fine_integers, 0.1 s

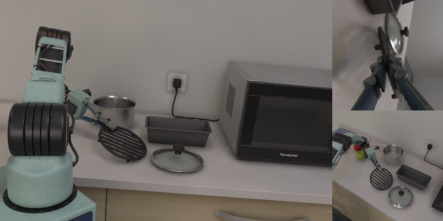R 450 306 68, 36 -85 -38, 14 -35 93, 8. Camera -295 -630 537, 70 64 -31, 69 -72 9
44974,30629,6790,19277,3832,2677,831

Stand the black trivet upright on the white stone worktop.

44900,30574,6550,19216,3846,2689,4574
